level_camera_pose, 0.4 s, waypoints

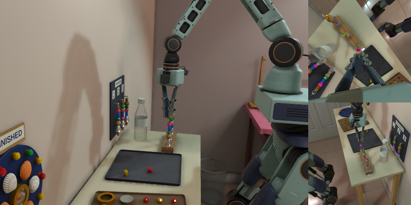R 71 330 1180, 0 100 -1, 82 0 -57, 12. Base. Camera 499, 1 24 97, 100 -4 0
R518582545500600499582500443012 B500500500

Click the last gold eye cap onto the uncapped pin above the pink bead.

R519581547500600499583500444000
